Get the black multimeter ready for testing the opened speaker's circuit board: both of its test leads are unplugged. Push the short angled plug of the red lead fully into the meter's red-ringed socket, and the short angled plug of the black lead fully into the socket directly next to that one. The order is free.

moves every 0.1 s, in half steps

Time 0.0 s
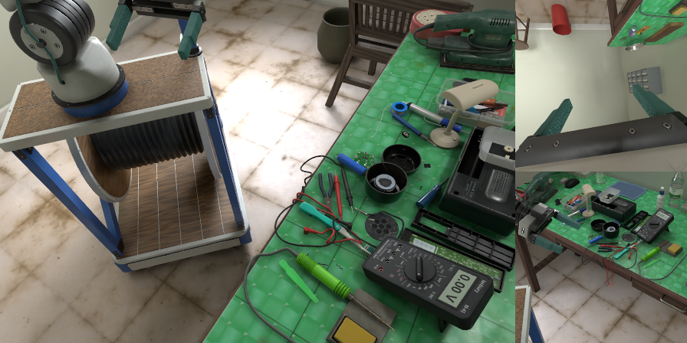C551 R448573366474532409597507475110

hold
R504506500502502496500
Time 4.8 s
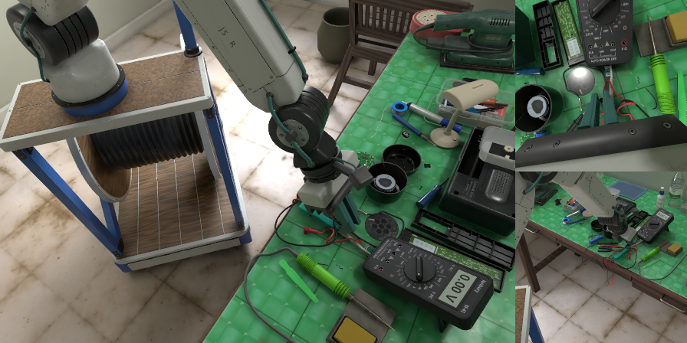C551 R528644324538587470438500421008

R500486500
R500472500500502500500
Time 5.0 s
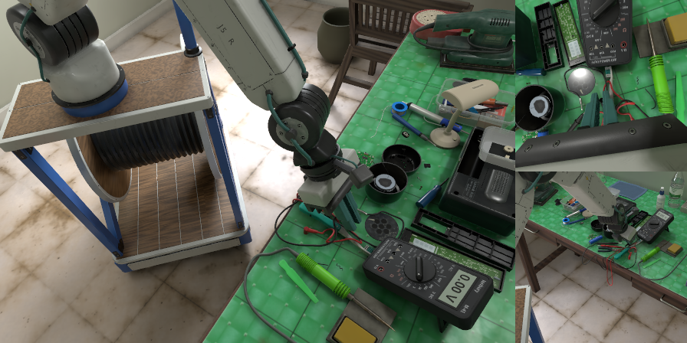C551 R528642324538587470438500421008

R499466497504516497500
R501466494508532497500
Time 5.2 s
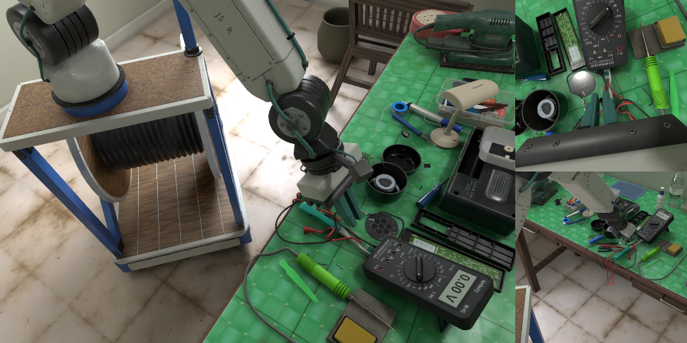C551 R528638324537588469432502427008

R503466488508544497500
R505472485504552495500
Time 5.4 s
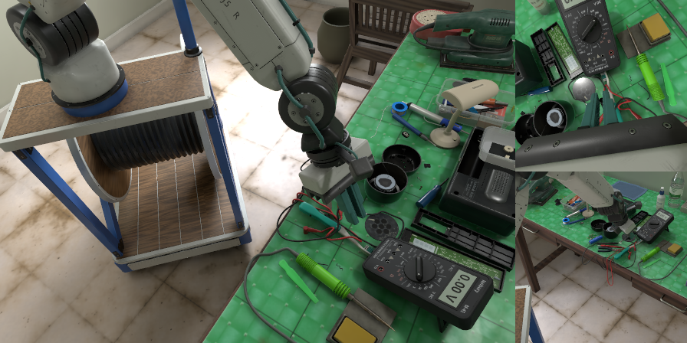C551 R528634322531588465420505441008

R506478478502556492500
R509484476498558490500
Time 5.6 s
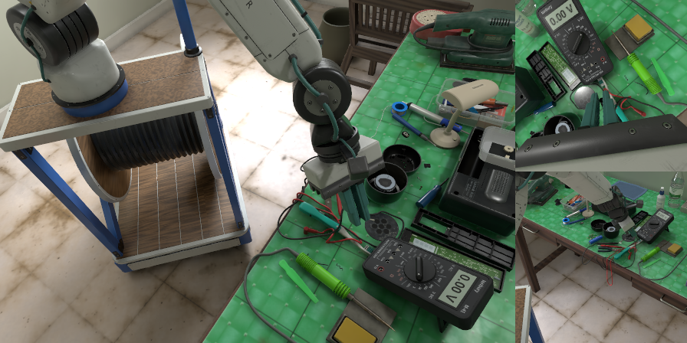C551 R529632319526587459409508460008

R510486474493560488500
R511490472490560484500
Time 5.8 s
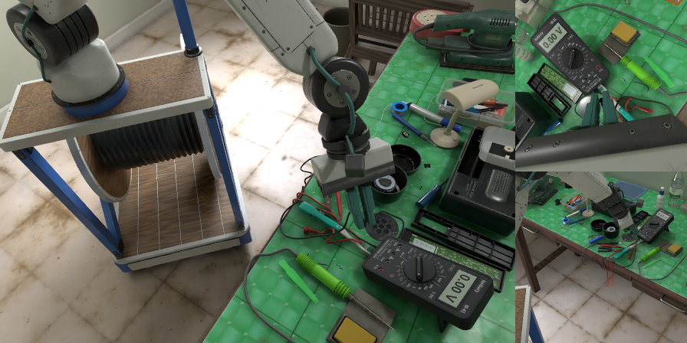C551 R530631316520585450402512481008

R512492470485558480500
R513490469481554475500
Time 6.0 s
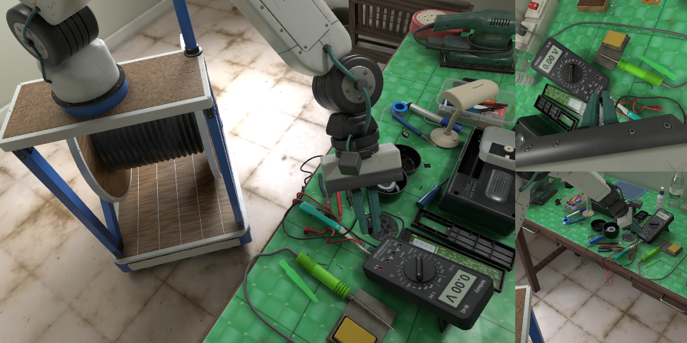C551 R532630313515580441402519502008

R515492469481548475500
R513496473483538476500
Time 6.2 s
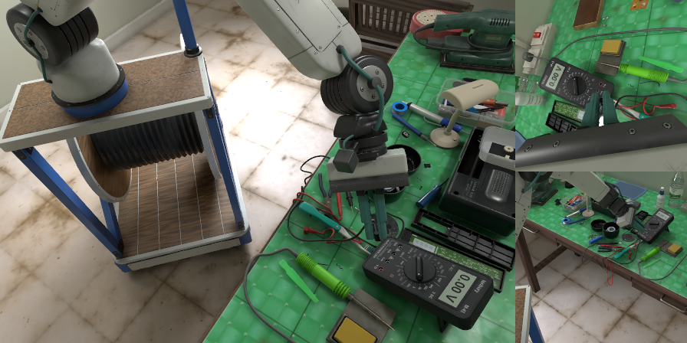C551 R533629310511574434406529517008

R511504481486526482500
R508508488492514489500
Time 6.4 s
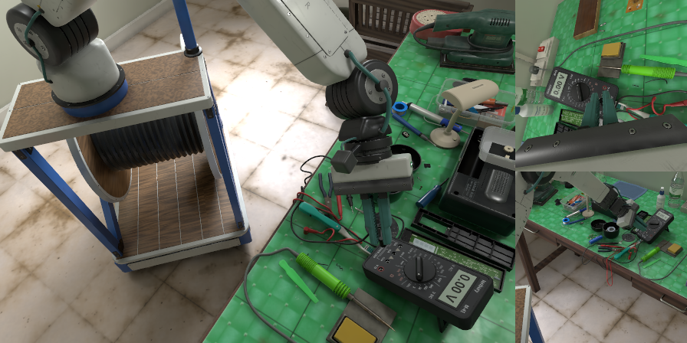C551 R534630308510570429409535523008

R503506495496506494500
hold
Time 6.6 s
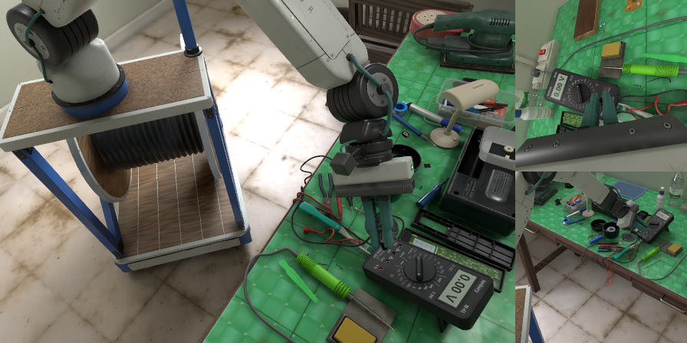C551 R535630307510569429410537524008

hold
hold
R502508496
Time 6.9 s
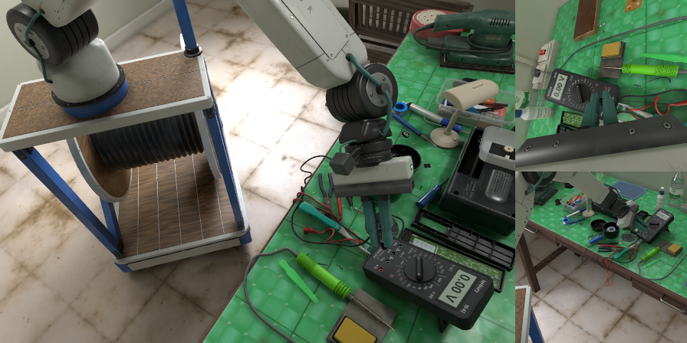C551 R535630307510569429410537524008

R503516493
R504518491501500503500
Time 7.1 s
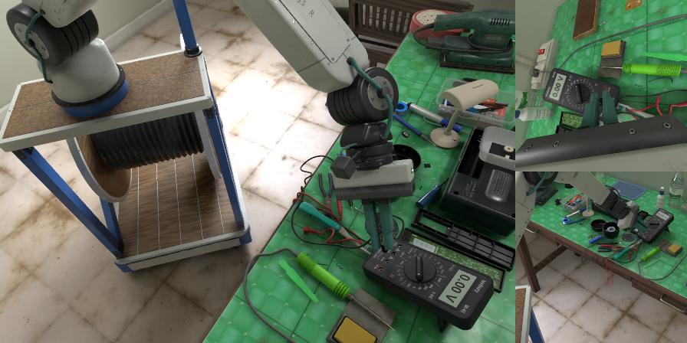C551 R535632306510569429410537524008

R504516491
R503510490
